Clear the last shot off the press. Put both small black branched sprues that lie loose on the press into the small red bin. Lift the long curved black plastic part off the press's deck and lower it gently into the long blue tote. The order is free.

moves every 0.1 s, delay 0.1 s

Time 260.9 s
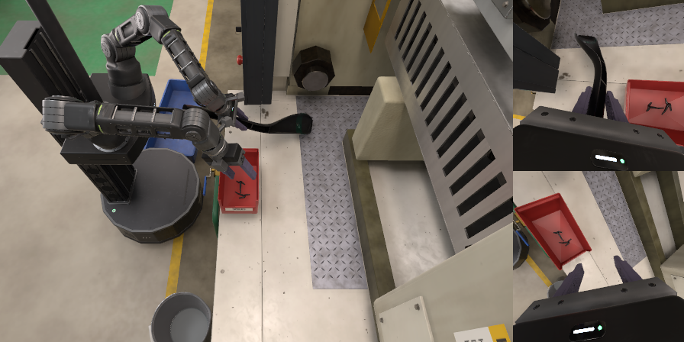C558 R490717377542591500588459474068e376655385 L487743451544586525491532406032e409665502

L478499493500498500500
L478500494500498500500
L478500494
L477501494499499501500
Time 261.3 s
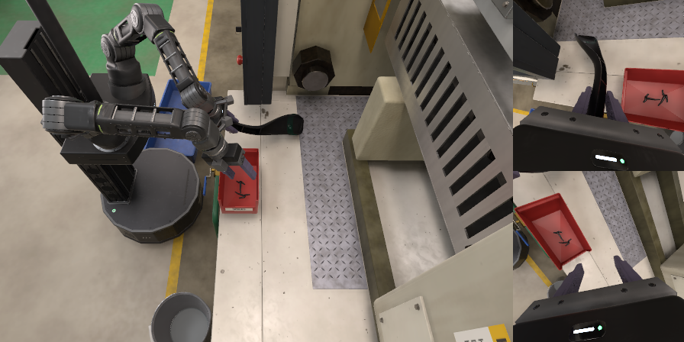C558 R490717377542591500588459474068e376655385 L477743448544586526493532406032e406662501

L478501494499499501500e489494494
L478501493499499501500e486494491
L478501493e489495492
L477500493500499501500
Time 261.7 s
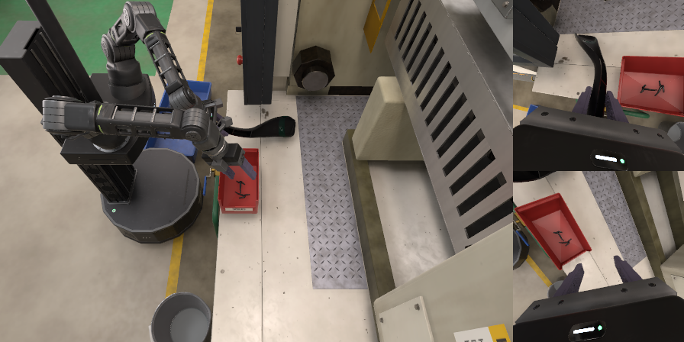C558 R489717377542591500588460474068e376656385 L468744445543586527495532405032e400659498

L478499493499498501500
L480499494
L483499495
L494495498
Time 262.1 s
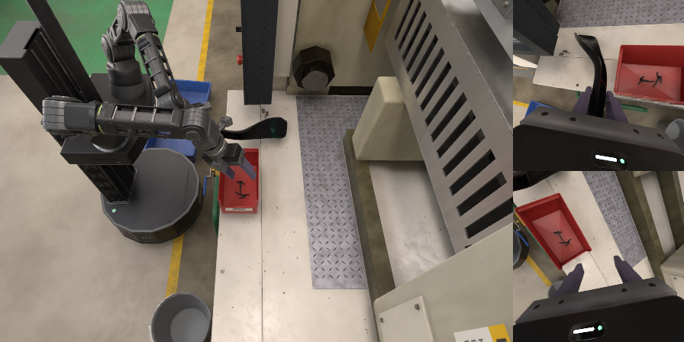C558 R490717377542591500588459474068e377656385 L460744442543586527496532405032e397658496

L505490503499501502500
L510482507499502501500
L508476508500502499500e494492506
L506475507501502498500e490492501
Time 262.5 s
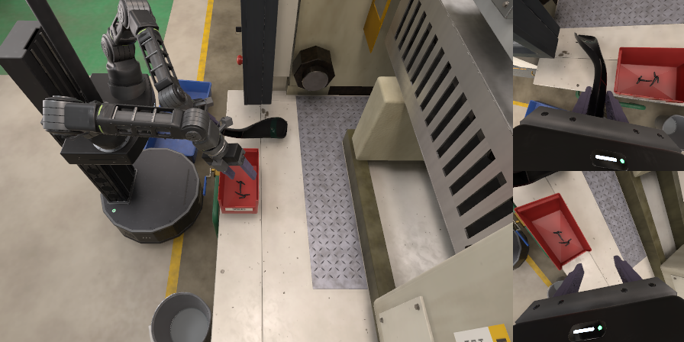C558 R490717377542591500588460474068e377656385 L463738444541588525494530405032e397656500

L504478505502502498500e492495500
L502487504
hold
hold
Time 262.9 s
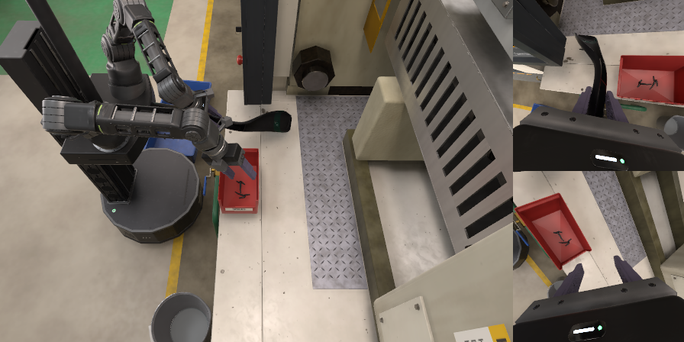C558 R490717377542591500588459474068e376656385 L464732445543587526492532405032e395654500

hold
hold
hold
hold
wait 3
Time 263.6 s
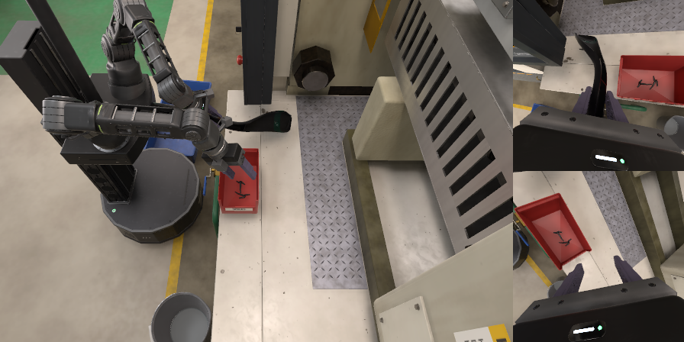C558 R490717377542591500588459474068e376656385 L464732445543587526492532405032e395654500

hold
hold
L499499501500500498500
hold
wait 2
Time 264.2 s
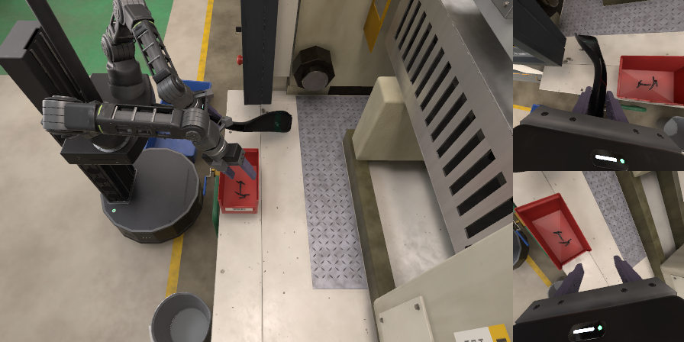C558 R490717377542591500588459474068e376656385 L464732445543586525492531405032e395654500

hold
hold
hold
hold
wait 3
